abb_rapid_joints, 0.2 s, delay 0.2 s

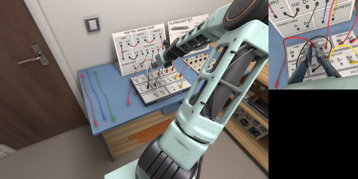R joints 69 38 38 108 6 12 -49, 561 -301 142, 60 -1 -80, 0 -100 2, 10. Torso joints 370. Base. Camera -9 104 684, 61 -27 -75, -41 -91 0
MoveAbsJ [68.7,37.7,37.8,108.1,6.2,11.7,-48.9], vmax, fine, tool0;
g_MoveTo 10.5;
Set_torso [369.6];
Set_base [0.0,0.0,0.0];

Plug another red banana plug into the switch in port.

MoveAbsJ [61.2,39.5,33.4,101.9,5.7,13.8,-45.4], vmax, fine, tool0;
g_MoveTo 0.0;
Set_base [0.0,-0.2,0.0];
